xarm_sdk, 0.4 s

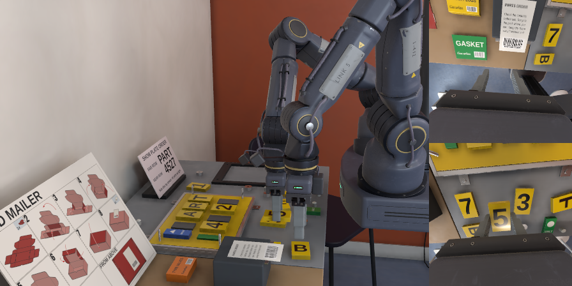R 339 136 863, -1 0 -100, 1 -100 0, 43. L 263 401 957, 0 0 -100, -1 -100 0, 51. Base. Camera 202 1341 1413, 23 -93 -28, -97 -23 -4
right.set_servo_cartesian([338.6, 136.5, 863.4, -179.8, 0.3, 0.6])
right.set_gripper_position(332)
left.set_servo_cartesian([262.6, 400.8, 956.7, -180.0, 0.1, -0.3])
left.set_gripper_position(394)
base.move(0.0, 0.0, 0.0)

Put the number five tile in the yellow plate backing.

right.set_servo_cartesian([445.2, 115.7, 865.7, -180.0, -0.1, 0.1])
right.set_gripper_position(256)
left.set_servo_cartesian([262.4, 401.0, 956.7, -179.9, 0.2, -0.3])
base.move(0.2, -0.1, 0.0)
